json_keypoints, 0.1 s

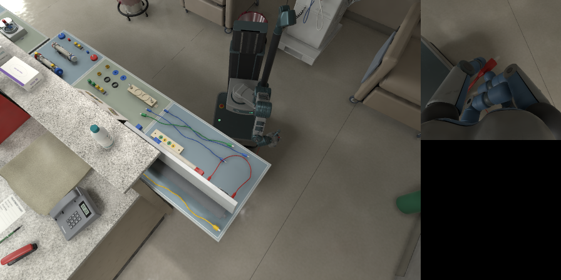R 332 311 519, -46 50 -73, 87 12 -47, 4, tips 0 -26 166, -17 0 125, 0 -3 145, 23 0 95. Base. Camera 1176 -28 2247, -40 -9 -91, -15 99 -3
{"arm": {"points": [388.0, 250.9, 607.0, 322.1, 309.5, 524.7, 342.8, 312.5, 513.6], "thumb": [0.0, -25.8, 165.8], "index": [-16.7, 0.0, 124.7], "middle": [0.0, -3.2, 144.9], "ring": [22.5, 0.0, 95.4]}, "base": [0.0, 0.0, 0.000]}

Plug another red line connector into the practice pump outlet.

{"arm": {"points": [387.8, 250.1, 608.2, 323.4, 308.9, 525.1, 341.1, 311.4, 515.6], "thumb": [0.0, 9.3, 149.1], "index": [-20.2, 0.0, 120.5], "middle": [0.0, -14.7, 137.9], "ring": [23.4, 0.0, 98.9]}}
